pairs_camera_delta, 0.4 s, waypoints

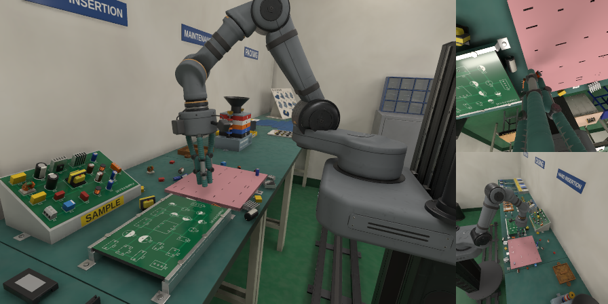R -67 81 736, 8 97 22, -9 -21 97, 17. Base. Camera 353, 5 -96 -28

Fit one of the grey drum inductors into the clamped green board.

position x=+27 y=+22 z=-73 rotation rx=-11.2 ry=-20.2 rz=-17.9 grip=-3 | base forward=+0 left=+0 turn_left=+0.0
